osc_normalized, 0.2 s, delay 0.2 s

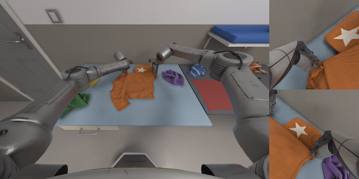R 802 -177 832, -8 0 -100, 100 1 -8, 0, tips 18 46 134, 26 55 136, 5 53 135, -11 51 131. L 861 89 799, -1 0 -100, -100 0 1, 0, tips 17 -41 135, 27 -55 136, 9 -55 137, -11 -51 131. Base. Head 0 48. Camera 137 -1 1339, 67 0 -75, 0 -100 0

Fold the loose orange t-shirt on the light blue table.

[0.000, 0.000, 0.000, 0.000, 0.000, 0.000, 1.00, 0.000, 0.000, 0.000, 0.000, 0.000, 0.000, 0.000, 0.000, 0.000, 0.000, 0.000, 0.000, 0.000, 0.000, 0.000, 0.000, 0.000, 0.000, 1.00, 0.000, 0.000, 0.000, 0.000, 0.000, 0.000, 0.000, 0.000, 0.000, 0.000, 0.000, 0.000, 0.000, 0.000, 0.000, 0.000, 0.000]
